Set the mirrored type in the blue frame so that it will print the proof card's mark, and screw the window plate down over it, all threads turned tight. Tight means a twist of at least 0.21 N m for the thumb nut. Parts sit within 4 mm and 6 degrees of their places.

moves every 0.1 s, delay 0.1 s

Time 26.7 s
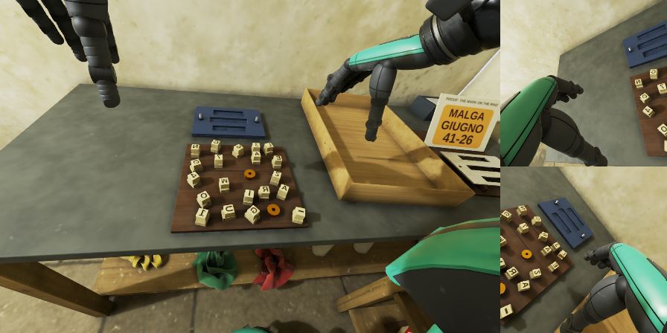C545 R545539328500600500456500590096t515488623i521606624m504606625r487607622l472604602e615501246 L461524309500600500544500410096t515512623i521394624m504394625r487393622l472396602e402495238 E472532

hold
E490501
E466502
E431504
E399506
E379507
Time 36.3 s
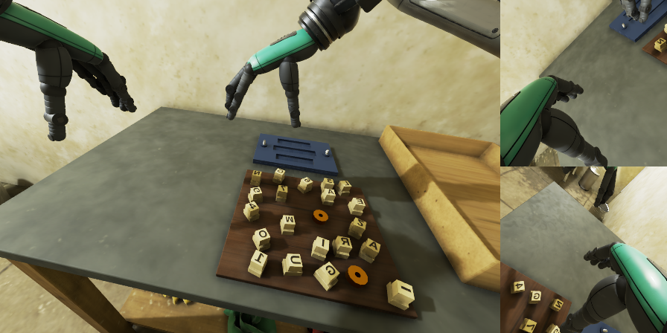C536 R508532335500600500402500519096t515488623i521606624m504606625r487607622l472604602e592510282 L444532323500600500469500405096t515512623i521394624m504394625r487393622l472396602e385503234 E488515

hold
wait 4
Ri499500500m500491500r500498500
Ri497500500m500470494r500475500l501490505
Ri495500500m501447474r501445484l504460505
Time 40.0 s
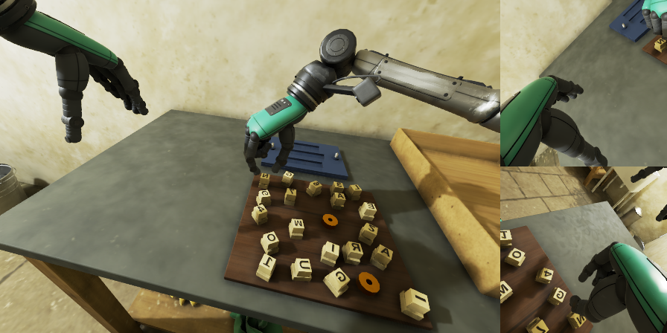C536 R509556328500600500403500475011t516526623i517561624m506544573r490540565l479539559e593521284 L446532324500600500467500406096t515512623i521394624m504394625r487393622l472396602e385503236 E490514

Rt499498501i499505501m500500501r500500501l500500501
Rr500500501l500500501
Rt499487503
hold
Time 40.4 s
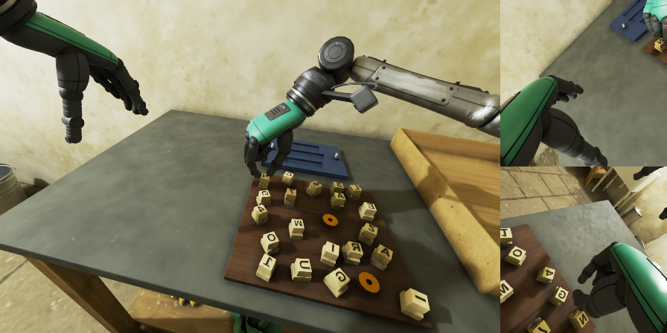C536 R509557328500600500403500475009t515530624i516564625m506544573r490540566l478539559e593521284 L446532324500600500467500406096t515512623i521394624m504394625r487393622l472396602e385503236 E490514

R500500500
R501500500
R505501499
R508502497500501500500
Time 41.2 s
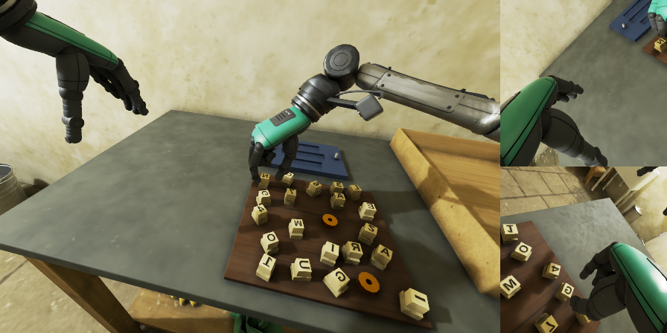C536 R511560328500600500403500476017t515524624i515569626m506544574r490540566l478539559e595523283 L446532324500600500467500406096t515512623i521394624m504394625r487393622l472396602e385503236 E490514

R500517499
R500515499
R500514500
R500514500e502503499
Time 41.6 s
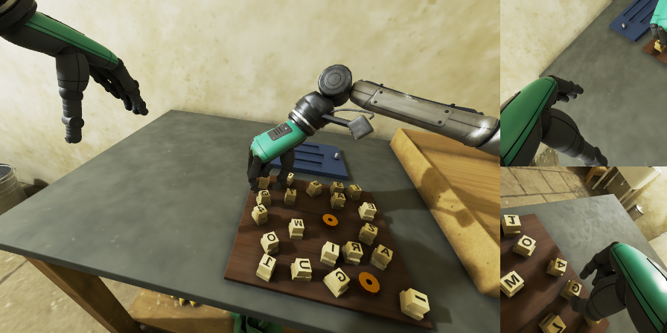C536 R511567328500600500403500476017t515524624i515569626m506544574r490540566l478539559e596525283 L446532324500600500467500406096t515512623i521394624m504394625r487393622l472396602e385503236 E490514

R500511500e502502499
R500507500e501499499
Re501500499
hold
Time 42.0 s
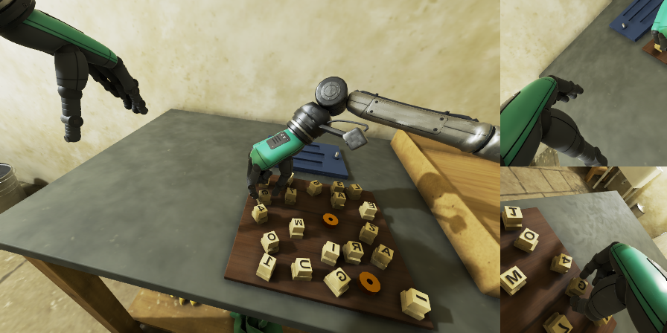C536 R511571328500600500403500476017t515524624i515569626m506544574r490540566l478539559e596526282 L446532324500600500467500406096t515512623i521394624m504394625r487393622l472396602e385503236 E490514

hold
R500500500
hold
Rt500506500i500495500
hold
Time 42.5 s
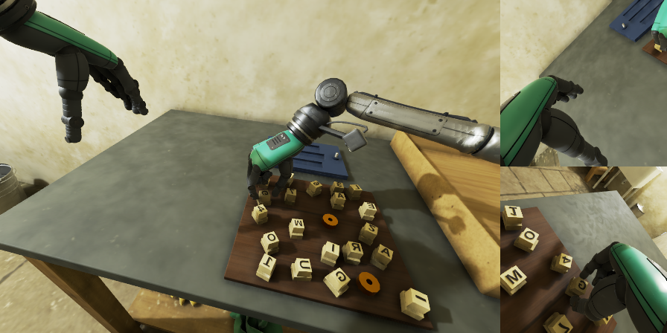C536 R511571328500600500403500476017t515524624i515569626m506544574r490540566l478539559e596526282 L446532324500600500467500406096t515512623i521394624m504394625r487393622l472396602e385503236 E490514

Rt500506500i500494500
Rt500505500i500494500
Rt500504500i500494500
Rt500503499i500496499
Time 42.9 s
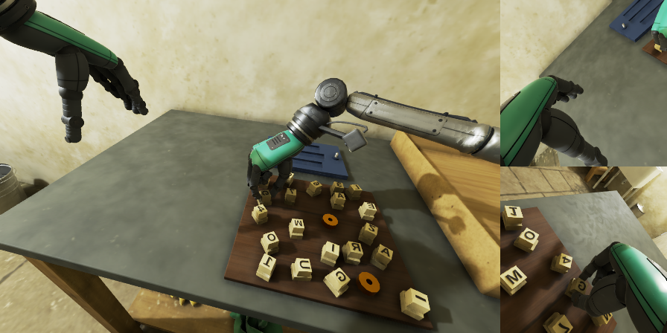C536 R511571328500600500403500476008t515530625i515563626m506544574r490540566l478539559e596526282 L446532324500600500467500406096t515512623i521394624m504394625r487393622l472396602e385503236 E490514

Rt501511497i502489496m500500498r500500498l501500498
Rt502518494i503482493m500500497r500500497
R500494500t502521493i503481493l501500497
R500485499t502522493i503481493m500500497r500500497
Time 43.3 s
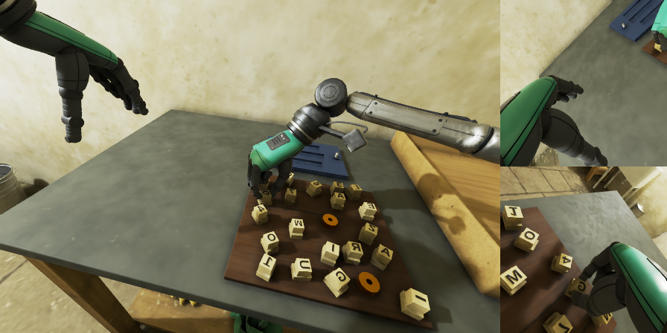C536 R511571328500600500403500476006t515531624i515561625m506544572r490540564l479539558e596526282 L446532324500600500467500406096t515512623i521394624m504394625r487393622l472396602e385503236 E490514

R500477500t502521493m500500497r500500497l501500497
R500476500m500500497
R502479504500504500500m500500497r500500497l500500498
R505483511500510500500m500500497l500500498
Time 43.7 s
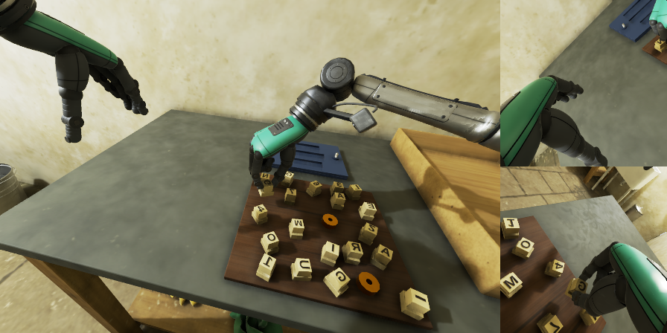C536 R511562328500600500403500476006t515532624i515561625m506544569r490540561l479539555e596524283 L446532324500600500467500406096t515512623i521394624m504394625r487393622l472396602e385503236 E490514

R509488519500516500500e504491495
R512491526500522500500m500500497r500501498l500501498
R516493533500529500500
R519496540500535500500
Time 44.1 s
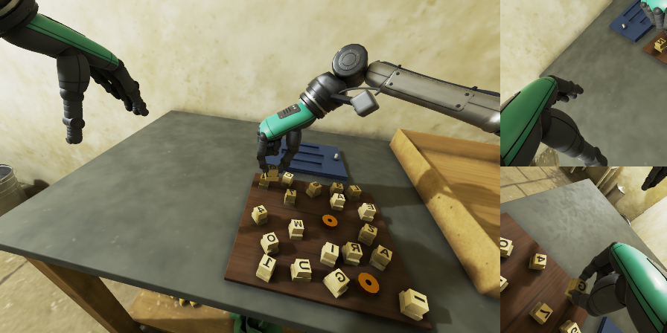C536 R515558337500600500400500501006t515532624i515561625m506544566r490540558l479540553e597522281 L446532324500600500467500406096t515512623i521394624m504394625r487393622l472396602e385503236 E490514

R520497545501539500500m500501498r499501499l500501499
R521498548501541500500e500491498
R522499549500542500500e496489500
R522499549500543500500m500500499r500501499l500501499e491487503
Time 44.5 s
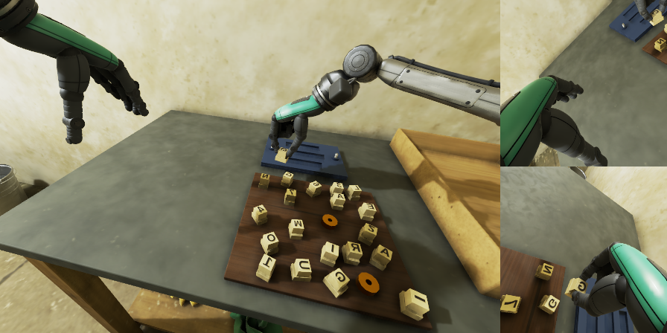C536 R523557355500600499415500553006t515532624i515561625m506545564r490541557l478541551e598519280 L446532324500600500467500406096t515512623i521394624m504394625r487393622l472396602e385503236 E490514

R522499549501543499500
R522499549501543499500
R521500548501542499500
R520502546501540499500e469491515
